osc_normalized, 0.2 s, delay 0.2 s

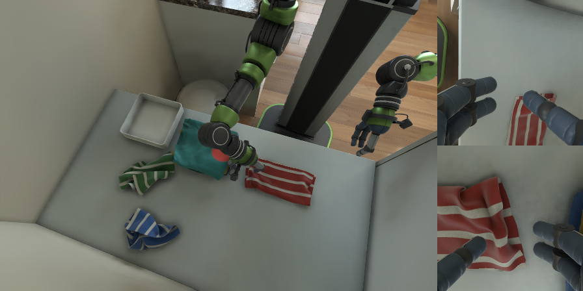R 475 -152 41, -2 17 -99, 12 -98 -17, 46, tips 0 -32 145, 12 31 147, -12 31 147. L 292 150 127, 42 6 -91, 89 14 42, 25, tips 0 21 144, 12 -22 146, -12 -21 146. Base. Camera 709 -109 831, -32 -20 -93, -43 90 -5

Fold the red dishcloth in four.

[0.009, -0.012, 0.084, -0.013, 0.068, -0.045, 0.21, 0.000, 0.000, 0.000, 0.000, 0.000, 0.000, 0.000, 0.000, 0.000, 0.016, -0.022, 0.003, 0.000, 0.000, 0.000, 0.59, 0.000, 0.071, 0.025, 0.000, -0.047, 0.016, 0.000, -0.061, 0.020, 0.000, 0.000, 0.000]
